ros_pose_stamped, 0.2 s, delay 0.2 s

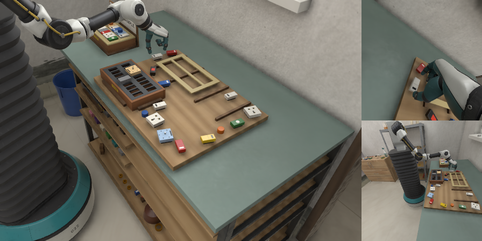R 575 -357 73, 0 0 -100, 88 -47 0, 35, tips 15 12 125, 15 81 126, 6 43 74, -10 40 66, -21 39 59. Base. Camera -371 -1087 743, 63 39 -67, 56 -83 4
pose: {position: {x: 0.5755, y: -0.3571, z: 0.0733}, orientation: {x: -0.856, y: -0.516, z: 0.000, w: 0.002}}
gripper: {position: 0.0349}
thumb: {thumb_x: 0.0153, thumb_y: 0.0125, thumb_z: 0.1249}
index: {index_x: 0.0152, index_y: 0.0813, index_z: 0.1256}
middle: {middle_x: 0.0062, middle_y: 0.0434, middle_z: 0.0739}
ring: {ring_x: -0.0099, ring_y: 0.0401, ring_z: 0.0656}
little: {little_x: -0.0215, little_y: 0.0394, little_z: 0.0593}
base: {forward: 0.0000, left: 0.0000, turn_left: 0.000}

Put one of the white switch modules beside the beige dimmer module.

pose: {position: {x: 0.5738, y: -0.3574, z: 0.0674}, orientation: {x: -0.856, y: -0.516, z: 0.000, w: 0.002}}
gripper: {position: 0.0345}
thumb: {thumb_x: 0.0154, thumb_y: 0.0127, thumb_z: 0.1249}
index: {index_x: 0.0145, index_y: 0.0817, index_z: 0.1256}
middle: {middle_x: 0.0063, middle_y: 0.0434, middle_z: 0.0739}
ring: {ring_x: -0.0100, ring_y: 0.0402, ring_z: 0.0657}
little: {little_x: -0.0213, little_y: 0.0393, little_z: 0.0593}
base: {forward: 0.0000, left: -0.0001, turn_left: 0.000}
